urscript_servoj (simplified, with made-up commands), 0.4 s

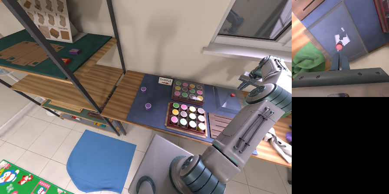R joints 21 61 15 41 -14 74 3, 752 -200 179, 9 -3 -100, 24 97 -1, 5. Torso joints 502. Base. Camera -12 185 724, 52 29 -81, 48 -88 0
servoj([0.3694, 1.0592, 0.2648, 0.7082, -0.2460, 1.2994, 0.0517])
rq_move(243)
set_torso([0.502])
set_base([0.000, 0.000, 0.0000])

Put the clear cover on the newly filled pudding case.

servoj([0.3623, 1.1406, 0.2450, 0.6745, -0.2438, 1.2483, 0.0890])
rq_move(144)
set_base([0.000, 0.000, -0.0002])
